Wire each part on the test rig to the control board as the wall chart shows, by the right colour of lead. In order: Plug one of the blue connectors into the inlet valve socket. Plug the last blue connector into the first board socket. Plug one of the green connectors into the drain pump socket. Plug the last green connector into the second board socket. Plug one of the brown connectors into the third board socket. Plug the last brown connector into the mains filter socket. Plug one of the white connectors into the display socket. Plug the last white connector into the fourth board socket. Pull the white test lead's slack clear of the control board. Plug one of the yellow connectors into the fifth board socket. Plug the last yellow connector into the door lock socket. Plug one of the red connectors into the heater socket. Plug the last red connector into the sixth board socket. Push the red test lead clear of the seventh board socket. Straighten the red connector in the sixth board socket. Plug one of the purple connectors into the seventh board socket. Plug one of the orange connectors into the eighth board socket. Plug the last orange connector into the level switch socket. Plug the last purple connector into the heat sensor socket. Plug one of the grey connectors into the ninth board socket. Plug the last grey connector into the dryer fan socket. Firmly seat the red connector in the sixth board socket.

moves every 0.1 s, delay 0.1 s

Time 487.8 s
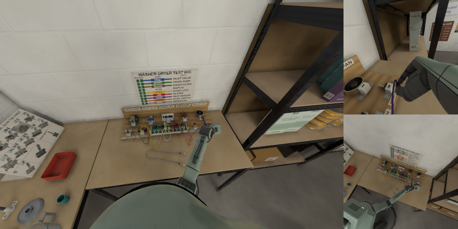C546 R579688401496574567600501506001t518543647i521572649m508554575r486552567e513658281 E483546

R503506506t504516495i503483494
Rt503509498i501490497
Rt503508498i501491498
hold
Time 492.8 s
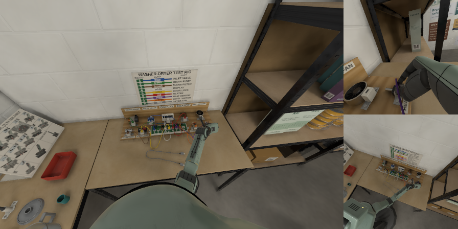C546 R579695412499570571600496506001t520542648i521571649m508554576r486552567e515655288 E483546

R500503499t500522492
R500505499t499518494i503482494
R500505499i503482493
Rt499513496i502487496
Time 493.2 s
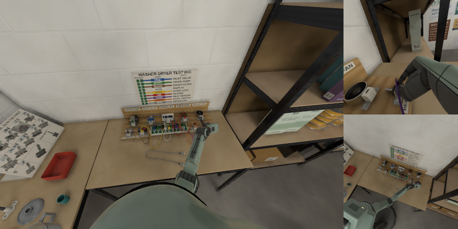C546 R580695412499570572600496506001t520542648i521571649m508554576r486552567e515655288 E483546

Rt500504499i501495499
Rt500499500i500500499
Ri500500499
Ri500500499
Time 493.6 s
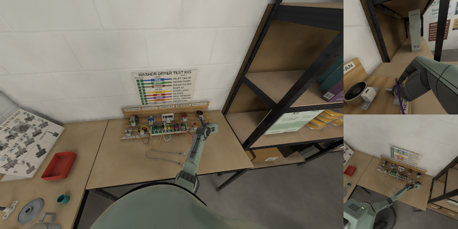C546 R580696412499570571600496506004t520541648i521573649m508554576r486552567e515655288 E483546

Rt499500500
hold
R500498500
R500497500i500499500
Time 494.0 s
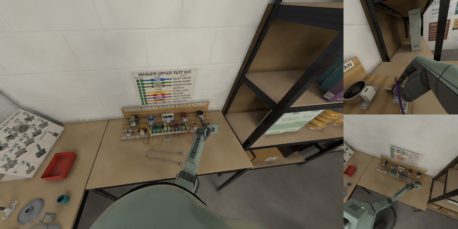C546 R579696412499570571600496506005t519540648i521574649m508554576r486552567e515655288 E483546

hold
Rt501501499
Ri500499500
hold
R499498498
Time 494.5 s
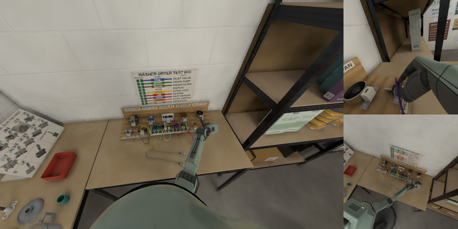C546 R579696412499570571600496506005t520540647i521574649m508554576r486552567e515655288 E483546

R498490492i500498500
R495480484499499499500
R487475475494494495500
R479475470489490491500t500497501i500501500m500498504r500498505
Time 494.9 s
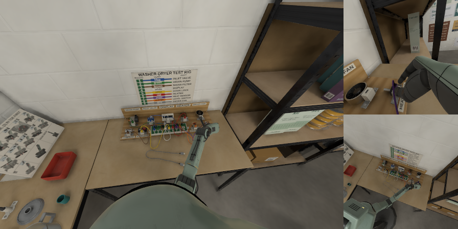C546 R577689405499573568599493509004t520541647i521572649m508554576r486552567e512658281 E483546

R471478467484486487500i500502500m500499504r501497508
R464482466480482483500t499496501i499503501m500499509r501497508
R460488467478480481500t500494501i499506501m500501506r500499506
R458493468477479480500m500500504r500500504
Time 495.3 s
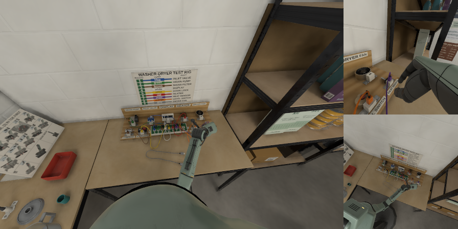C546 R562681389505589546590476537009t519536649i521577650m508552584r487548576e505663270 E483546

R458497469477479479500m500500503r500500503
R457499470478479479500m499500503
R456502471478480479500
R456505471477480479500m500500502
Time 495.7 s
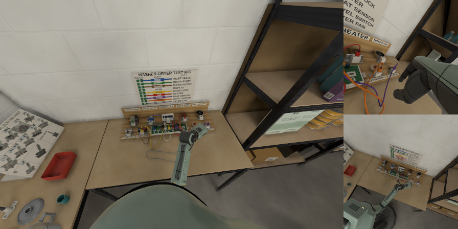C546 R544680374525595520563468571014t520533649i520580650m508553587r487548579e498666260 E483546

R455508471477480479500m500500502
R455510471478480479500
R456515471478480478500
R458519472478481478500
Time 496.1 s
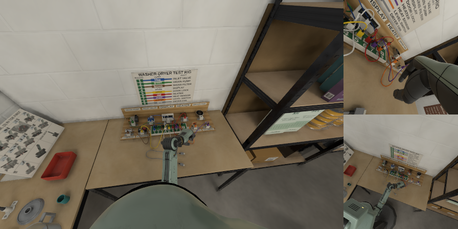C546 R526684361553585502529480593014t520533649i520580650m508553589r487548579e495667248 E483546

R464523477480484481500
R473525483484487485500
R484522489490492491500
R493518494
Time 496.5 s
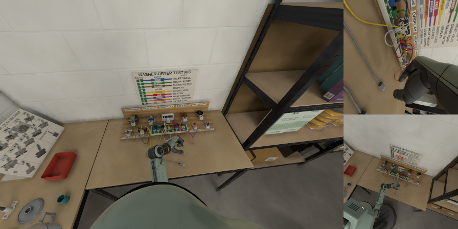C546 R515693352572569496508498600014t520533649i520580650m508553589r487548579e496667242 E483546

R498510498
R499504500
hold
hold
